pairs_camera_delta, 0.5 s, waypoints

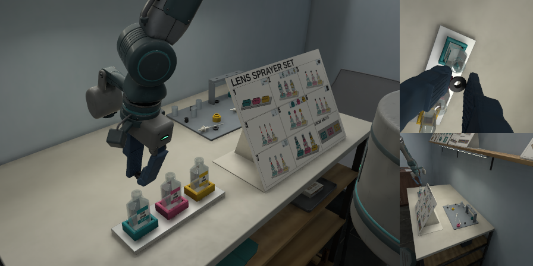R -126 74 647, -18 78 60, -75 -51 43, 20. Base. Camera 532, -1 -88 -48

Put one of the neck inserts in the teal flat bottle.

position x=-10 y=+34 z=+18 rotation rx=+1.4 ry=+0.1 rz=-0.2 grip=-2 | base forward=+0 left=+0 turn_left=+0.0
